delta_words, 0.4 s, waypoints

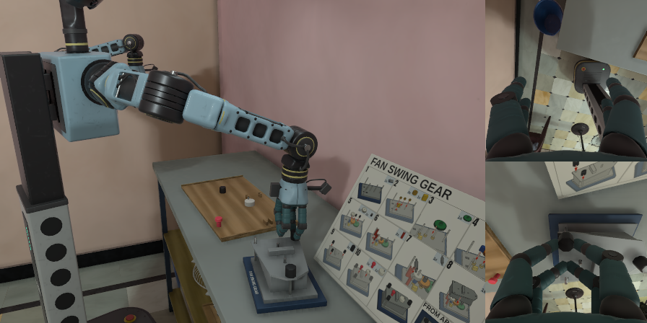R 102 459 853, -9 100 -1, 16 0 -99, 16, tips 18 -16 130, 19 16 131, -19 6 127, -19 -4 127. L -430 258 1628, 0 100 0, 57 0 -82, 112, tips 19 66 131, 19 -66 131, -19 -66 131, -19 66 131. Base. Camera 555, 0 31 95, 100 1 0

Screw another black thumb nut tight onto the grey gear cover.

R right 6 away 16 cw 54 close 14t500520491i500466480m500479487r500520487 L right 1 B500500500
